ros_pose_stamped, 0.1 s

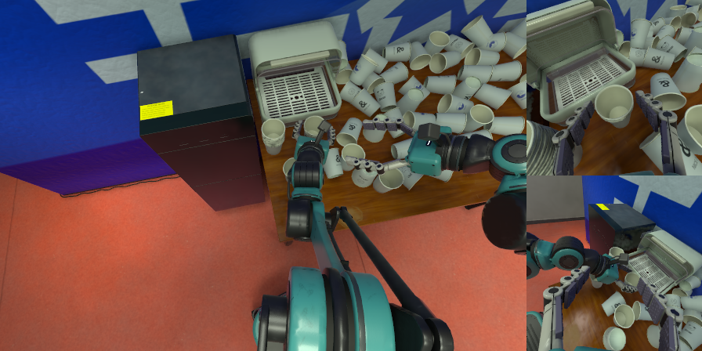R 550 -258 270, 68 50 -53, 59 -81 0, 89. L 706 -258 90, 65 -52 -56, -62 -78 0, 79. Camera 389 30 813, 32 -11 -94, -43 -90 -4
right_pose: {position: {x: 0.5501, y: -0.2584, z: 0.2699}, orientation: {x: -0.833, y: -0.271, z: -0.458, w: 0.151}}
right_gripper: {position: 0.0887}
left_pose: {position: {x: 0.7062, y: -0.2577, z: 0.0902}, orientation: {x: 0.834, y: -0.292, z: 0.441, w: 0.155}}
left_gripper: {position: 0.0788}

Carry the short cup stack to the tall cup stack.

right_pose: {position: {x: 0.5498, y: -0.2583, z: 0.2699}, orientation: {x: -0.833, y: -0.271, z: -0.459, w: 0.151}}
left_pose: {position: {x: 0.7093, y: -0.2600, z: 0.0865}, orientation: {x: 0.834, y: -0.292, z: 0.442, w: 0.155}}
